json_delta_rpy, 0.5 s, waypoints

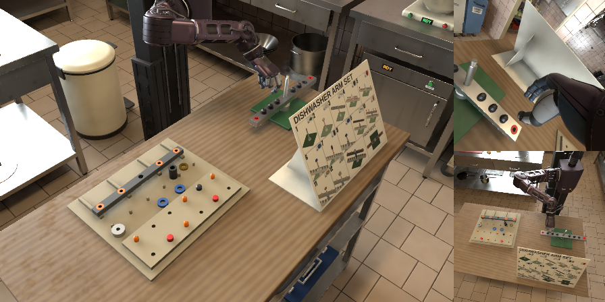R 500 -192 168, 4 0 -100, 100 -5 4, 28, tips 13 19 104, 20 60 105, 5 60 105, -8 34 56, -18 33 50. Base. Camera 938 -1228 913, -36 64 -68, 86 51 1

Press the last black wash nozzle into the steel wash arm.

{"arm": {"position": {"x": -14.8, "y": -198.6, "z": -47.0}, "rotation": {"roll": -0.2, "pitch": 0.1, "yaw": -0.1}, "thumb": {"thumb_x": 0.2, "thumb_y": -0.6, "thumb_z": 0.0}, "index": {"index_x": 0.0, "index_y": -0.1, "index_z": 0.0}, "middle": {"middle_x": 0.0, "middle_y": -0.1, "middle_z": 0.0}, "ring": {"ring_x": -0.1, "ring_y": 0.2, "ring_z": -0.9}, "little": {"little_x": 0.2, "little_y": -0.1, "little_z": 0.0}}, "base": {"forward": 0.0, "left": -0.1, "turn_left": 0.0}}
